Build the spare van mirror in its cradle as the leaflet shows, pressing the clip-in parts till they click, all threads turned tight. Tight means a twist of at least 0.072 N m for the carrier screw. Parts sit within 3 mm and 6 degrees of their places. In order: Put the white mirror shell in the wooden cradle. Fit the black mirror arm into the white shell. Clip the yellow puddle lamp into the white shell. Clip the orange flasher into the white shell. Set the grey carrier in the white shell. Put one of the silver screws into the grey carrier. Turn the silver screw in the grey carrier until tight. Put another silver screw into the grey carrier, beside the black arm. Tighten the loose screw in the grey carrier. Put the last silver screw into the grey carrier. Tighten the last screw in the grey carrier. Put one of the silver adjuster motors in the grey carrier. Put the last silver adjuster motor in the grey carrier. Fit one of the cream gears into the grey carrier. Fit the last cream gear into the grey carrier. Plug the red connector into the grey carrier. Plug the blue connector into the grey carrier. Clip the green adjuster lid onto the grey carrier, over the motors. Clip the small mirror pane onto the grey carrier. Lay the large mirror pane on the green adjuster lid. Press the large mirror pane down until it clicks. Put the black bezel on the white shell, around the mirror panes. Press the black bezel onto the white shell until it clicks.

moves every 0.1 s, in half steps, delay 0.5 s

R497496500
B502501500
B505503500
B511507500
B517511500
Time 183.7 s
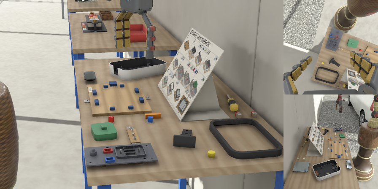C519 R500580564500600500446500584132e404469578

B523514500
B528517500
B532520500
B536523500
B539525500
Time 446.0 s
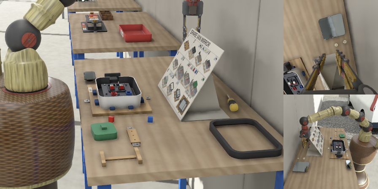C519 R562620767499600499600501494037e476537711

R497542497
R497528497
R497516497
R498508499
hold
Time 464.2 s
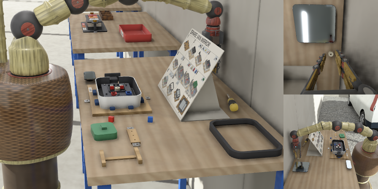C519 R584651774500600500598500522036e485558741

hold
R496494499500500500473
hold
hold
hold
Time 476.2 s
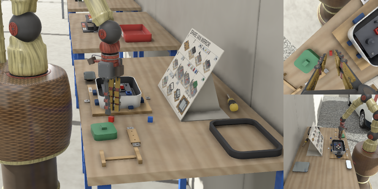C519 R475651640500600500545500589030e423500679

R497498500
hold
R497498500501500498470
hold
R497496500500500500500
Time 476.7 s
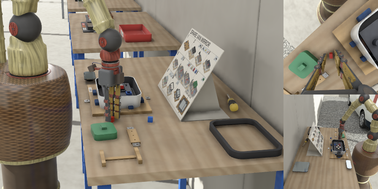C519 R475658640500600500544500590030e427503677

R497496500
hold
hold
hold
hold
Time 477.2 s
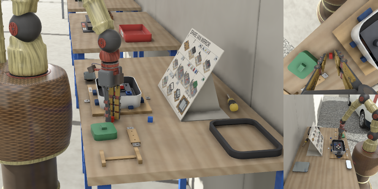C519 R475658640500600500544500590030e426503676

hold
hold
hold
hold
hold
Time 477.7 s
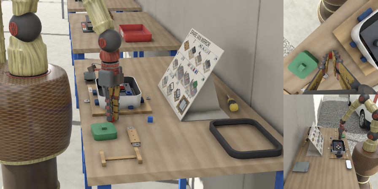C519 R475658640500600500544500590011e427503676

hold
R497484500
R499468502
R499442507500504500500
R496424520500512500500
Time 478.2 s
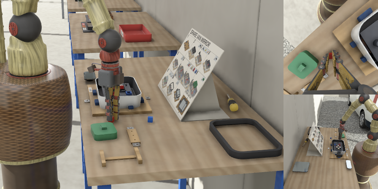C519 R475658640500600500544500590011e427503676

R496424547500528500500
R494438577502544501500
R495458598502554501500
R495472607503560500500
R496480610503564500500
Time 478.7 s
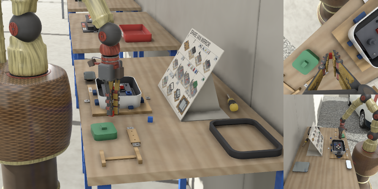C519 R475648642500600500547500588011e421498681

R496484610503564500500
R495488607503562500500
R496496600503558500500
R496512575503542500500
R496526547503526500500
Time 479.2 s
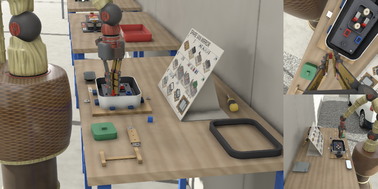C519 R475637668500600499585501553011e411491695

R496530520503514500500
R498524506
R499516502
R499510502501500498500
hold
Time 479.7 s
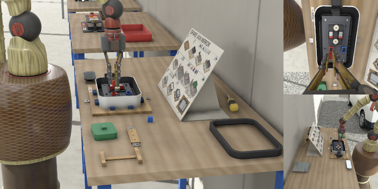C519 R475639687500600499598500519011e409490702

hold
hold
hold
hold
hold
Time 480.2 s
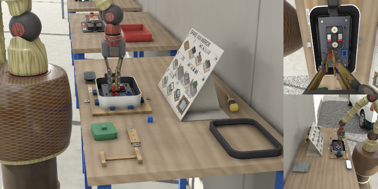C519 R475643688500600500599500516011e412492701

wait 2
R497502500
R497508500
R497510500
R498510499
R497506500
R497504500
hold
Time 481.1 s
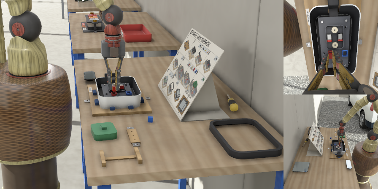C519 R475644688500600500599500517011e413492701

hold
hold
R497506500
R497512500
R497516500
R497516500
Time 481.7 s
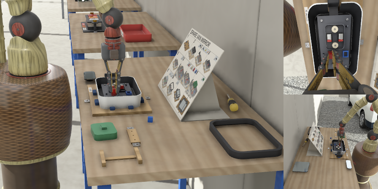C519 R475646687500600500599500517011e414493701

R497512500
hold
R497506500
R497500500
hold
hold
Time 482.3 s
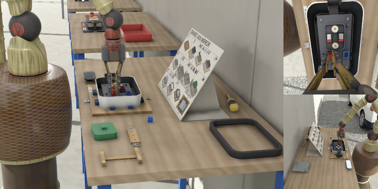C519 R475648687500600500599500517011e416493701

R497500500500500500510
R497500500500500500508
hold
hold
hold
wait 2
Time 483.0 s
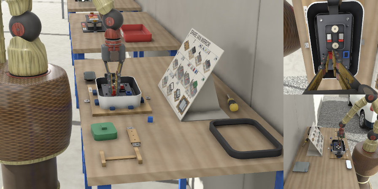C519 R475648687500600500599500517011e416493701

hold
R497484500
R500468497500498500511
R510442485500488500500
R522430469500474500500
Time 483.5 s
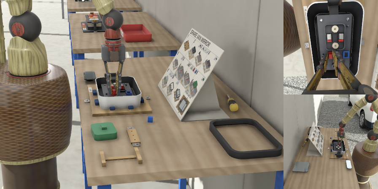C519 R475648687500600500599500517018e416493701

R544446443500456500500
R559480422500440500500
R570508410499430502500
R571518408499426502500
R570522410498426499500
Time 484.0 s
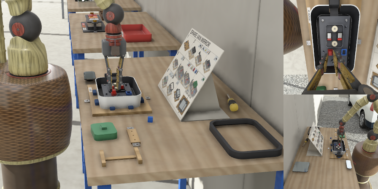C519 R477638685500600500597500525019e410490701

R567524410498428499500
R566526411497428497500
R566528414497430497500
R555528426498440499500
R543524444498454499500
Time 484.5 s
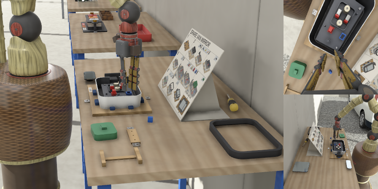C519 R494639663499600501566500575030e426496691

R524520466498470496500
R512518484498484496500
R502516494
R500510497
R498504499
